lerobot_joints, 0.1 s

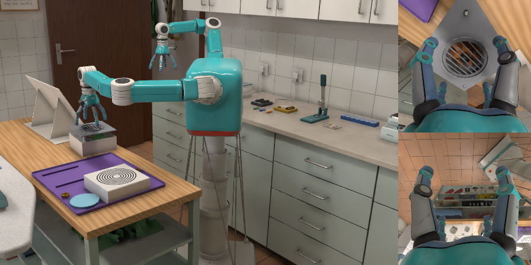R joints -1 127 15 113 -52 86 117, 326 -419 287, 0 0 -100, 0 100 0, 126, tips 0 -73 123, 72 0 123, 0 72 123, -72 0 123. L joints 84 34 -65 67 -94 96 90, 561 150 137, -1 0 -100, 75 67 0, 122, tips 0 68 124, 65 0 125, 0 -68 124, -67 0 124. Torso joints 454. Base. Camera -89 1948 710, 8 -94 -32, -100 -9 1
{"right_j1.pos": -0.7, "right_j2.pos": 126.5, "right_j3.pos": 15.1, "right_j4.pos": 112.6, "right_j5.pos": -51.6, "right_j6.pos": 86.3, "right_j7.pos": 116.6, "right_grip.pos": 100, "right_thumb_x.pos": 0.0, "right_thumb_y.pos": -72.6, "right_thumb_z.pos": 123.2, "right_index_x.pos": 72.4, "right_index_y.pos": 0.0, "right_index_z.pos": 123.3, "right_middle_x.pos": 0.0, "right_middle_y.pos": 72.4, "right_middle_z.pos": 123.3, "right_ring_x.pos": -72.4, "right_ring_y.pos": 0.0, "right_ring_z.pos": 123.3, "left_j1.pos": 84.3, "left_j2.pos": 34.1, "left_j3.pos": -64.5, "left_j4.pos": 66.7, "left_j5.pos": -93.9, "left_j6.pos": 96.3, "left_j7.pos": 90.4, "left_grip.pos": 97, "left_thumb_x.pos": 0.0, "left_thumb_y.pos": 67.9, "left_thumb_z.pos": 123.9, "left_index_x.pos": 65.2, "left_index_y.pos": 0.0, "left_index_z.pos": 125.0, "left_middle_x.pos": 0.0, "left_middle_y.pos": -67.5, "left_middle_z.pos": 124.2, "left_ring_x.pos": -67.5, "left_ring_y.pos": 0.0, "left_ring_z.pos": 123.7, "t1.pos": 453.7, "forward.pos": 0.0, "left.pos": 0.0, "turn_left.pos": 0.0}

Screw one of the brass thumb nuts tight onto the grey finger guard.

{"right_j1.pos": -0.6, "right_j2.pos": 126.5, "right_j3.pos": 15.1, "right_j4.pos": 112.6, "right_j5.pos": -51.6, "right_j6.pos": 86.3, "right_j7.pos": 116.7, "right_grip.pos": 100, "right_thumb_x.pos": 0.0, "right_thumb_y.pos": -72.5, "right_thumb_z.pos": 123.2, "right_index_x.pos": 72.3, "right_index_y.pos": 0.0, "right_index_z.pos": 123.3, "right_middle_x.pos": 0.0, "right_middle_y.pos": 72.3, "right_middle_z.pos": 123.3, "right_ring_x.pos": -72.3, "right_ring_y.pos": 0.0, "right_ring_z.pos": 123.3, "left_j1.pos": 82.8, "left_j2.pos": 38.0, "left_j3.pos": -64.1, "left_j4.pos": 70.1, "left_j5.pos": -93.5, "left_j6.pos": 96.5, "left_j7.pos": 92.0, "left_grip.pos": 84, "left_thumb_x.pos": 0.0, "left_thumb_y.pos": 58.5, "left_thumb_z.pos": 123.3, "left_index_x.pos": 58.0, "left_index_y.pos": 0.0, "left_index_z.pos": 122.6, "left_middle_x.pos": 0.0, "left_middle_y.pos": -58.2, "left_middle_z.pos": 123.5, "left_ring_x.pos": -56.7, "left_ring_y.pos": 0.0, "left_ring_z.pos": 123.1, "t1.pos": 453.7, "forward.pos": -0.1, "left.pos": 0.0, "turn_left.pos": 0.0}
